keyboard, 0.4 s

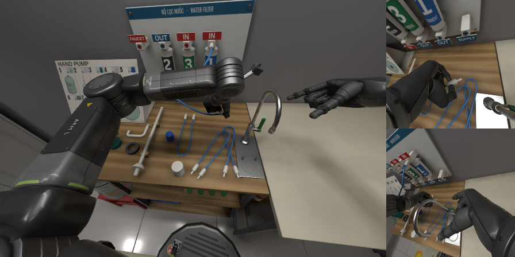R 281 236 277, -85 52 -3, 14 28 95, 72, tips 15 -12 123, 15 106 124, 6 44 74, -10 40 66, -21 39 60. L 97 360 380, 26 96 -6, 40 -16 -90, 2, tips 18 -34 106, 18 -57 109, 7 -45 62, -11 -43 56, -22 -42 51. Base. Head 18 39. Camera 481, -4 75 66, 100 6 0

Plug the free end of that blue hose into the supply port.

R> x1 L> d25 r7 w19 k3 q20 l7 x2 thumb 1 -8 -6 index 2 7 -6
